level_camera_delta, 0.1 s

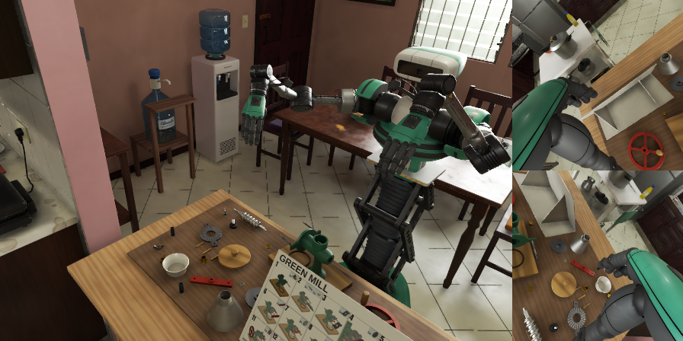R 28 573 1183, 1 100 1, -19 1 -98, 96, tips 15 -12 123, 21 106 124, 4 106 125, -13 107 122, -28 104 102. L 373 467 821, 0 100 0, 72 -1 69, 96, tips 15 12 123, 21 -106 124, 4 -106 125, -13 -107 122, -28 -104 102. Base. Camera 1026, 2 52 85, 100 -4 0

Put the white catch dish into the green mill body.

R500499499t500500500i500500500m500500500r500500500l500500500 L500499500 B510504501
